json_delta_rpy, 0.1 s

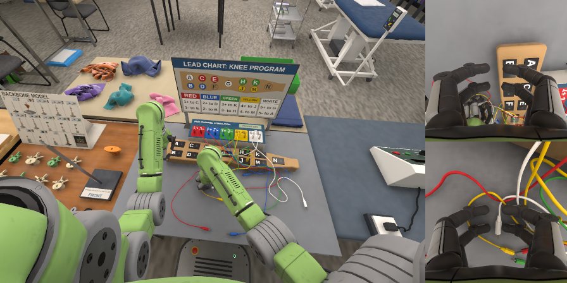R 404 53 757, 1 0 -100, 40 -92 0, 18, tips 18 -18 130, 18 17 129, -18 18 130, -18 -18 130. L 491 263 871, 0 0 -100, 99 -12 0, 19, tips 18 17 130, 18 -18 130, -18 -18 130, -18 18 130. Base. Camera 104 9 1543, 57 6 -82, 11 -99 0

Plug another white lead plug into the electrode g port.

{"right": {"grip": 0.16}}
